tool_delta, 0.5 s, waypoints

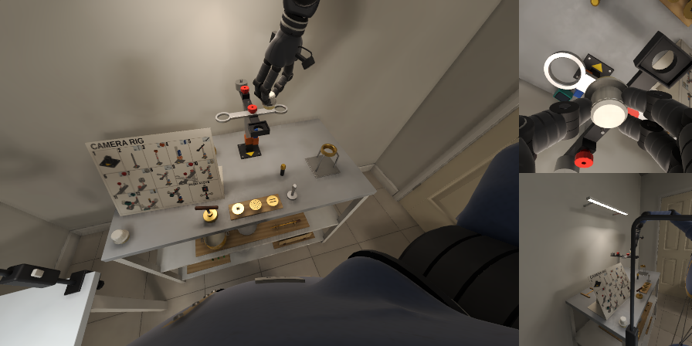R 35 281 547, -22 96 17, -70 -4 -72, 25, tips 0 -23 175, 15 25 177, -15 24 178. Base. Camera 660, 0 78 62, 100 0 0

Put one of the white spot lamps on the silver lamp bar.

R498491505501500501485t500523490i500483495m500477491 B500500500
